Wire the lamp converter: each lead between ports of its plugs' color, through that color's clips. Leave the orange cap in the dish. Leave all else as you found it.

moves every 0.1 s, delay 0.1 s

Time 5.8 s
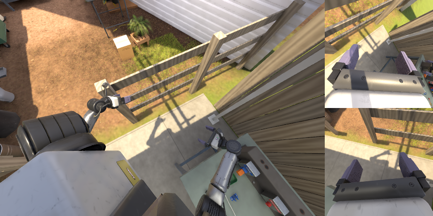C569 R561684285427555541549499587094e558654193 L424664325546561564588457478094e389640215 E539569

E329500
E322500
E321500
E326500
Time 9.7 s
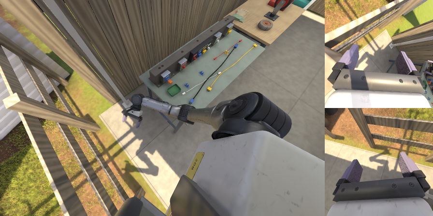C569 R446686293466555424408499540094e538655299 L419664153431561539514458590092e533641129 E443569

R502522500e500523500 L504533499e501522501
R504501500e501505501 L504501500500500500500e499505499
Re501495500 L505500501502500500500e501494500
L504499499505501502496e504489499
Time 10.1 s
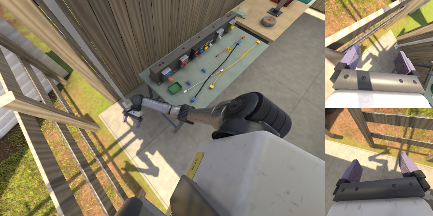C569 R446685293466555424408499540094e537654299 L420660153432565533513466593094e532641129 E443569

hold
hold
R502500502500501500500
R508499509500505500500
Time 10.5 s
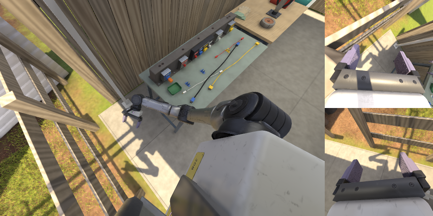C569 R446686293466555424408499540094e538654299 L419661153431564535514464592089e532641129 E443569

R514498519501511499500
R521497527502516499500
R523496530502519499460
R524496532501520499460
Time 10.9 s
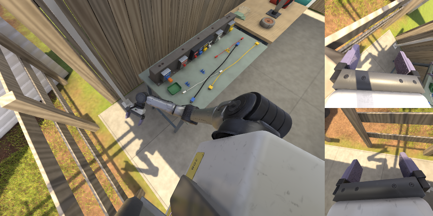C569 R452684301454557431416499555094e549656299 L419661153431563535514464592089e532641129 E443569

R524496532501520499460
R524496533501519498500
R525496533501520498500
R525495533501520498500
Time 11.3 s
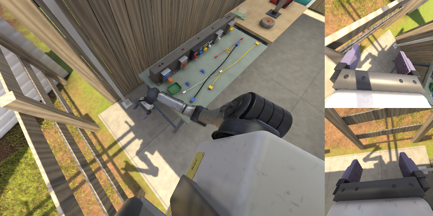C569 R463682317436559450438500579087e562656297 L419661153431563535514464592089e532641129 E443569

R525496532501519498466
R524496532501519498500
R524496533501519499500
R526496533501520498500
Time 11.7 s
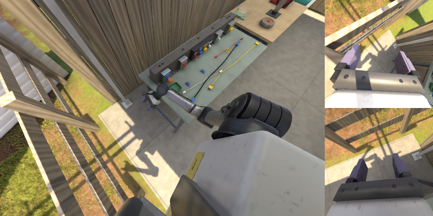C569 R472680328428561468459500591055e572656294 L419661153431563535514464592089e532641129 E443569

R526495534501520498500
R526496533501520498500
R526496533501519498500
R526496532500519498500
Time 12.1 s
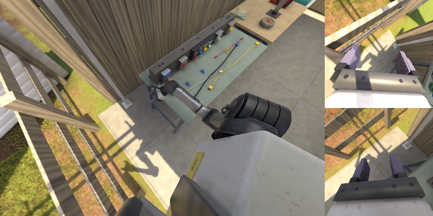C569 R484678344423564492490500599053e578656291 L419661153431563535514464592089e532641129 E443569

R526495533500519498500
R526496533500520498500
R527495533500520498500
R527496533499520498500
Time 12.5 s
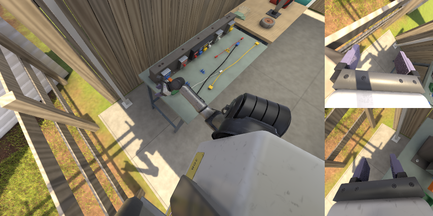C569 R493677356425565511514500599053e580656288 L419661153431563535514464592089e532641129 E443569

R527496533499520498500
R527496532500519498500
R528495532500519498500
R528495533499520498500
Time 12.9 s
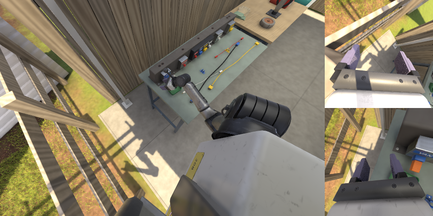C569 R505675369433567530541500591053e579656287 L419661153431563535514464592089e532641129 E443569

R528495534499520498500
R527496532499519498500e479504501
R526497530499518498500e467506498
R520500523499515499500e465506497
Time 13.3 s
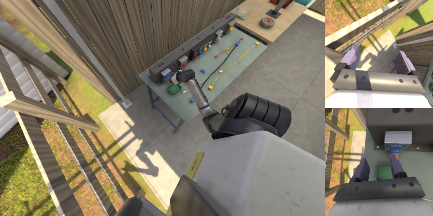C569 R516673383445570546565500576053e570658287 L419661153431563535514464592089e532641129 E443569

R515503517499511499500e477503499
R510505509500506499500
R505506504500503499500
hold
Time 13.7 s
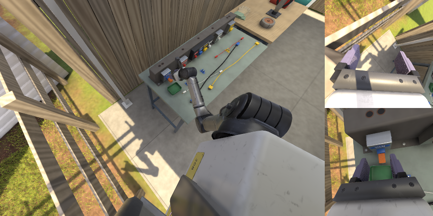C569 R522674389453571553575500567053e565659287 L419661153431563535514464592089e532641129 E443569

hold
hold
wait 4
R502500500
hold
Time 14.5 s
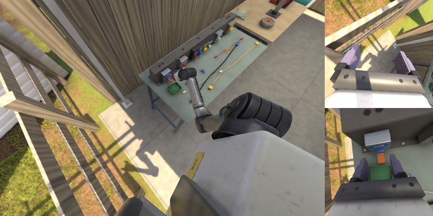C569 R521675389453571553575500566053e564659287 L419661153431563535514464592089e532641129 E443569

hold
hold
R499512503
R497524505
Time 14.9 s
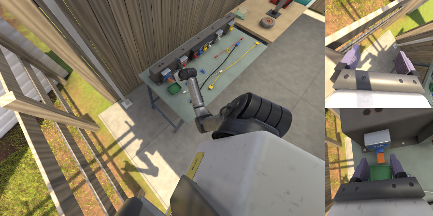C569 R521678390453571553575500566053e564659287 L419661153431563535514464592089e532641129 E443569

R495533505
R495533506
R496531506
R496526506
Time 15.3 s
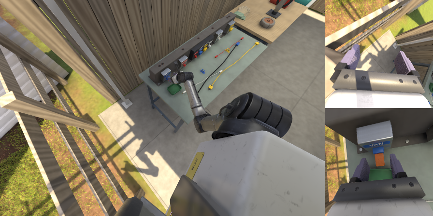C569 R519689392453571553575500566053e561659288 L419661153431563535514464592089e532641129 E443569

R497520504e499499505
R498515504
R500508502
hold
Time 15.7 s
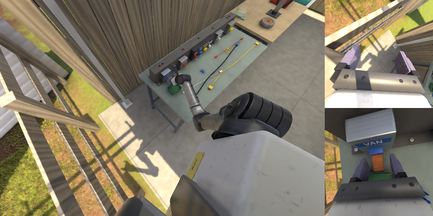C569 R518696393453571553575500566053e561658290 L419661153431563535514464592089e532641129 E443569

hold
R501500500500500500460
R501500500500500500460
R501500500500500500460
hold
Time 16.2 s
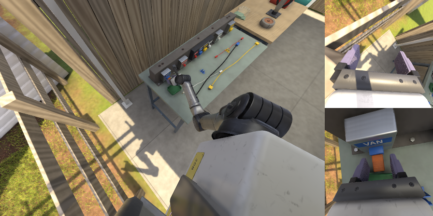C569 R518696393453571553575500566040e561658290 L419661153431563535514464592089e532641129 E443569

R501500500500500500460
R501500500500500500464
R501500501
hold
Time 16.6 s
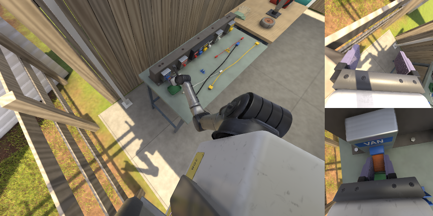C569 R518696393453571553575500567026e561658290 L419661153431563535514463592089e532641129 E443569

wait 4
R504500499
R506500496
R509500492
R513500488
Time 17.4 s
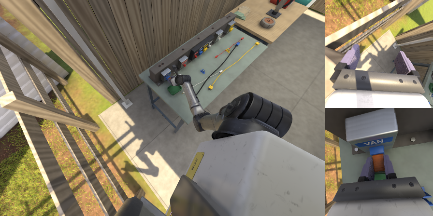C569 R518696393453570553575500566026e561659289 L419661153431563535514463592089e533641129 E443569

R516499485
R517499483
R514499483500502500500
R514499481500504500500
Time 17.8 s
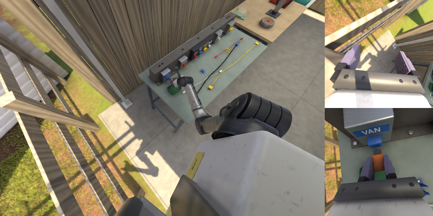C569 R523696387453571553575500566026e565659282 L419661154431563536514463592089e532641129 E443569

R515499479500505500500
R514500480500506500500
R509500487
hold
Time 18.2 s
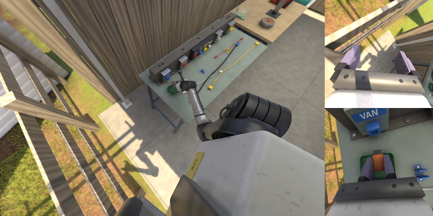C569 R529695379457571557580500560026e565660272 L419661154431563536514463592089e532641129 E443569

R501500500
hold
hold
hold
R500507500e502500501
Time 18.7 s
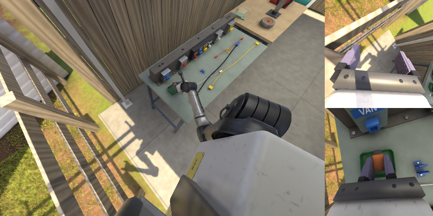C569 R529695379457571557580500560026e565660272 L419661154431563536514463592089e532641129 E443569

R499515500e501500501
R499520499500501500500e500500501
R500520499e499500501
R501516499
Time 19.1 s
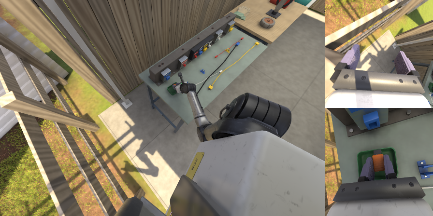C569 R528701378458571557580500560026e566660273 L419661154431563536514463592089e532641129 E443569

R501511500
R501506500
hold
hold
